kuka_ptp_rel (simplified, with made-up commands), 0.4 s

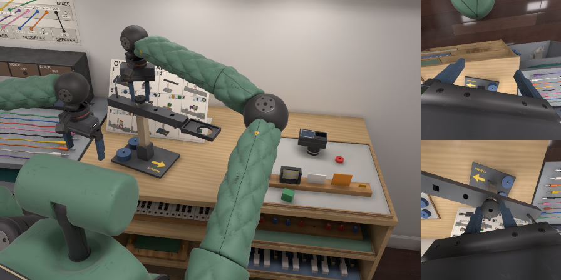R joints 115 -1 -87 78 -66 97 -130, 674 296 275, -1 0 -100, -52 85 1, 38. L joints 139 72 -100 141 129 -101 72, 393 300 237, 0 0 -100, 0 100 0, 110. Torso joints 472. Base. Camera -276 -446 966, 72 36 -59, 45 -89 2

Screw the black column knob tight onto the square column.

R: PTP_REL {A1 0.53, A2 0.09, A3 -0.92, A4 0.22, A5 0.67, A6 -0.82, A7 6.29}
R: GRIP(28.2)
